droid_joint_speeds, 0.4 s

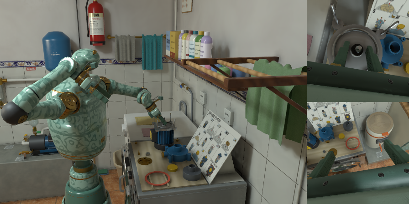R joints 45 100 20 141 -100 100 7, 313 -302 477, 73 15 -67, 28 -95 10, 110. L joints 72 41 -73 124 86 -134 -38, 489 202 189, 57 24 -78, 38 -92 -1, 38. Torso joints 372. Base. Camera 767 -1378 797, -21 94 -28, 98 21 0

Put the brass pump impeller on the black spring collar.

[0.00, 0.00, 0.00, 0.00, 0.00, 0.00, 0.00, 0.00, 0.17, 0.00, 0.01, 0.03, 0.26, -0.13, 0.10, 0.66, 0.000, 0.000, 0.000, 0.000]
